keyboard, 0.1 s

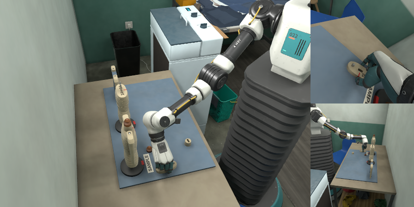R 45 955 629, 1 100 0, 37 0 -93, 27, tips 15 17 124, 15 76 126, 6 43 74, -10 40 66, -21 39 59. Base. Camera 979, 0 68 73, 100 0 0

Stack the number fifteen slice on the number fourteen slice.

> ring 1 0 0
